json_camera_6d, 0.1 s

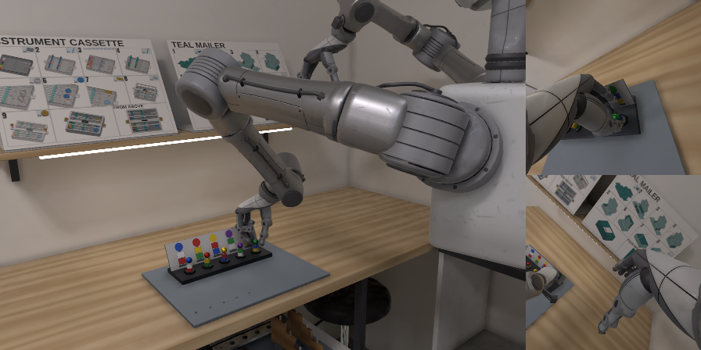R 151 -228 1162, 3 97 23, -73 -14 67, 104, tips 9 -10 133, 25 112 135, 7 113 135, -11 113 131. L -20 175 1174, 3 97 23, 84 10 -54, 21, tips 16 -32 135, 26 -69 135, 7 -69 135, -11 -44 71. Base. Camera 497, -2 -97 -23
{"right": {"position": [0.151, -0.228, 1.162], "rotation": [-0.686, 0.182, -0.705, -0.727, -0.137, 0.673], "gripper": 0.104, "thumb": [0.009, -0.010, 0.133], "index": [0.025, 0.112, 0.135], "middle": [0.007, 0.113, 0.135], "ring": [-0.011, 0.113, 0.131]}, "left": {"position": [-0.020, 0.175, 1.174], "rotation": [0.548, -0.213, 0.809, 0.835, 0.099, -0.540], "gripper": 0.021, "thumb": [0.016, -0.032, 0.135], "index": [0.026, -0.069, 0.135], "middle": [0.007, -0.069, 0.135], "ring": [-0.011, -0.044, 0.071]}, "base": [0.000, 0.000, 0.000]}

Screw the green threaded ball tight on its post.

{"right": {"position": [0.152, -0.229, 1.163], "rotation": [-0.686, 0.183, -0.705, -0.728, -0.137, 0.672], "gripper": 0.104, "thumb": [0.009, -0.010, 0.133], "index": [0.025, 0.112, 0.135], "middle": [0.007, 0.113, 0.135], "ring": [-0.011, 0.113, 0.131]}, "left": {"position": [-0.018, 0.174, 1.175], "rotation": [0.337, -0.223, 0.915, 0.941, 0.057, -0.333], "gripper": 0.020, "thumb": [0.016, -0.032, 0.135], "index": [0.026, -0.069, 0.135], "middle": [0.007, -0.069, 0.135], "ring": [-0.010, -0.044, 0.071]}, "base": [0.000, 0.000, 0.000]}
